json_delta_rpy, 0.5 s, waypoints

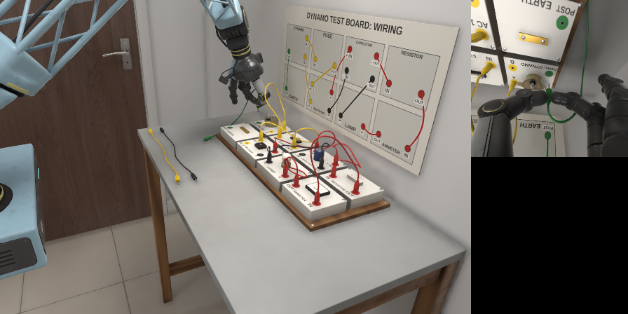R 842 339 117, 35 4 -94, -10 100 1, 4, tips 0 -15 159, 30 94 176, 0 11 161, -30 94 177. Camera 241 -652 503, 42 79 -46, 89 -46 0

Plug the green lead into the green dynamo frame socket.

{"arm": {"position": {"x": 3.3, "y": -1.1, "z": -29.5}, "rotation": {"roll": -0.7, "pitch": -0.2, "yaw": -3.0}, "grip": 0.00, "thumb": {"thumb_x": 0.0, "thumb_y": 7.0, "thumb_z": -4.0}, "index": {"index_x": 0.0, "index_y": -1.0, "index_z": 0.0}, "middle": {"middle_x": 0.0, "middle_y": -11.0, "middle_z": -6.0}, "ring": {"ring_x": 0.0, "ring_y": -0.2, "ring_z": 0.0}}}
